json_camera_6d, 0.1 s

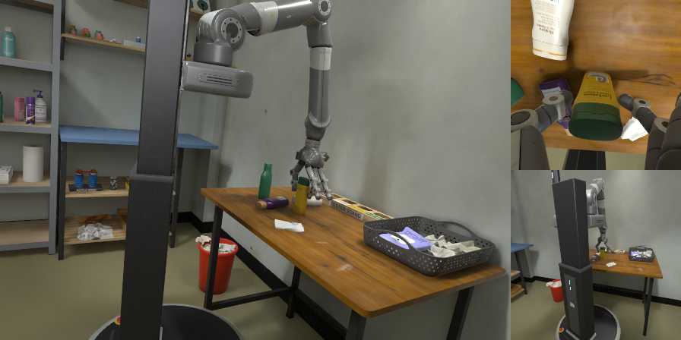R 188 79 1370, -18 97 19, 52 26 -82, 70, tips 0 -48 176, 30 123 159, 0 46 178, -30 125 157. Base. Camera 1162, 13 -97 -19
{"arm": {"position": [0.188, 0.079, 1.370], "rotation": [0.836, 0.055, 0.546, 0.517, 0.256, -0.817], "gripper": 0.070, "thumb": [0.000, -0.048, 0.176], "index": [0.030, 0.123, 0.159], "middle": [0.000, 0.046, 0.178], "ring": [-0.030, 0.125, 0.157]}, "base": [0.000, 0.000, 0.000]}

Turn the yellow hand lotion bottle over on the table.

{"arm": {"position": [0.190, 0.080, 1.370], "rotation": [0.787, 0.230, 0.573, 0.524, 0.243, -0.817], "gripper": 0.071, "thumb": [0.000, -0.048, 0.176], "index": [0.030, 0.125, 0.157], "middle": [0.000, 0.046, 0.178], "ring": [-0.030, 0.125, 0.157]}, "base": [0.000, 0.000, 0.000]}
